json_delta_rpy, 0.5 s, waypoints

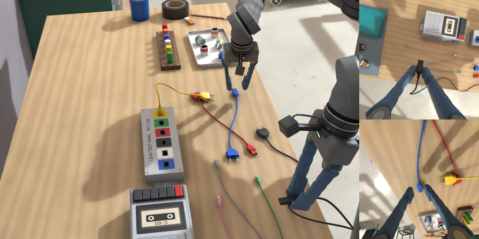R 332 -397 55, -4 -27 -96, 99 -16 0, 32. L 430 275 236, 29 -3 -96, -11 -99 0, 18. Camera 751 861 883, -15 -80 -59, -98 21 -4

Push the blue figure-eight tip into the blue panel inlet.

{"right": {"position": {"x": -0.5, "y": -10.0, "z": -39.4}, "rotation": {"roll": 0.2, "pitch": 0.0, "yaw": -0.1}}, "left": {"position": {"x": -0.1, "y": -0.1, "z": 0.1}, "grip": 0.00}}
